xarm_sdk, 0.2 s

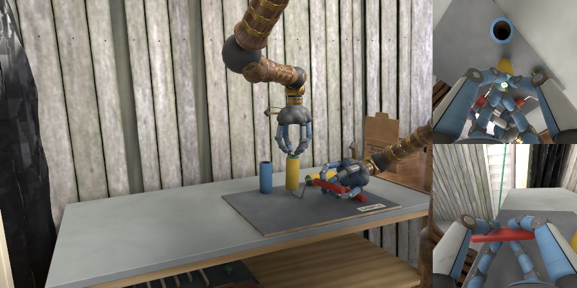R 508 -94 101, -14 98 -13, 67 0 -74, 32, tips 0 -26 177, 26 -4 177, -2 26 177, -25 5 177. L 686 -67 199, 1 1 -100, 100 -2 1, 30, tips 0 25 179, 23 15 176, 0 -25 179, -22 -15 175. Base. Camera -389 669 491, 92 -35 -20, -36 -93 -4
right.set_servo_cartesian([508.0, -93.5, 100.7, -99.8, -41.4, 14.7])
right.set_gripper_position(141)
right.move_thumb(0.0, -26.2, 176.8)
right.move_index(25.7, -3.7, 176.8)
right.move_middle(-1.7, 25.9, 176.8)
right.move_ring(-25.4, 5.1, 177.2)
left.set_servo_cartesian([686.0, -67.1, 198.6, 179.4, -0.7, 88.7])
left.set_gripper_position(129)
left.move_thumb(0.0, 24.6, 178.7)
left.move_index(23.2, 15.4, 175.7)
left.move_middle(0.1, -24.7, 178.6)
left.move_ring(-21.9, -15.1, 174.8)
base.move(0.0, 0.0, 0.0)

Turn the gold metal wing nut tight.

right.set_servo_cartesian([508.0, -93.6, 100.7, -99.7, -41.2, 14.5])
right.set_gripper_position(77)
right.move_thumb(-3.0, -9.2, 167.8)
right.move_index(2.8, 14.8, 162.8)
right.move_middle(14.6, 2.8, 162.8)
right.move_ring(-0.9, -14.5, 162.2)
left.set_servo_cartesian([705.5, -67.3, 226.7, 179.4, -0.7, 88.5])
left.set_gripper_position(207)
left.move_thumb(0.0, 35.6, 178.7)
left.move_index(36.2, 6.4, 177.7)
left.move_middle(0.1, -35.6, 178.6)
left.move_ring(-35.9, -3.1, 177.8)
base.move(-0.1, -0.1, 0.0)
